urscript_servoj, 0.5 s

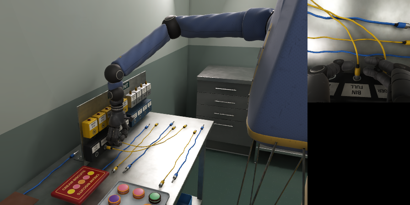R joints 89 21 -115 91 -65 -1 70, 771 -58 49, -1 0 -100, 0 100 0, 24, tips 0 -24 159, 15 23 160, -15 23 160. Torso joints 860. Base. Camera 150 938 689, 37 -86 -35, -92 -39 -2
servoj([1.5614, 0.3658, -2.0121, 1.5923, -1.1339, -0.0189, 1.2265])
rq_move(215)
set_thumb([0.000, -0.024, 0.159])
set_index([0.015, 0.023, 0.160])
set_middle([-0.015, 0.023, 0.160])
set_torso([0.860])
set_base([0.000, 0.000, 0.0000])

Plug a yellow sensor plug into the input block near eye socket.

servoj([1.5596, 0.3656, -2.0122, 1.5908, -1.1307, -0.0240, 1.2254])
rq_move(214)
set_thumb([0.000, -0.024, 0.158])
set_base([0.000, 0.000, 0.0003])
